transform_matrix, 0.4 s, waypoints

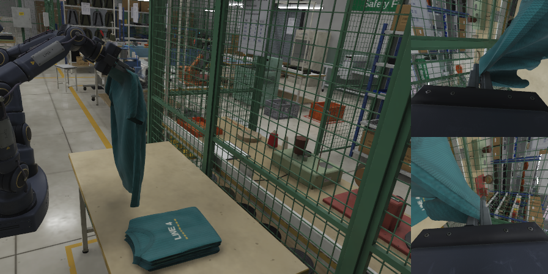R 507 -178 695, 87 0 -49, 49 0 87, 3. L 504 176 684, 87 1 -49, -49 -4 -87, 3. Base. Camera 229 -1379 904, 43 83 -35, 90 -43 8
right matrix: 0.002 0.494 0.870 0.507 1.000 0.001 -0.003 -0.178 -0.002 0.870 -0.494 0.695; gripper: 0.003
left matrix: 0.023 -0.487 0.873 0.504 -0.999 -0.036 0.006 0.176 0.028 -0.872 -0.488 0.684; gripper: 0.003
base: 0.000 0.000 0.000

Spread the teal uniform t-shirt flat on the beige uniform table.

right matrix: 0.003 0.498 0.867 0.506 1.000 -0.001 -0.003 -0.177 -0.001 0.867 -0.498 0.691; gripper: 0.002
left matrix: -0.001 -0.495 0.869 0.505 -1.000 -0.001 -0.001 0.178 0.001 -0.869 -0.495 0.691; gripper: 0.002
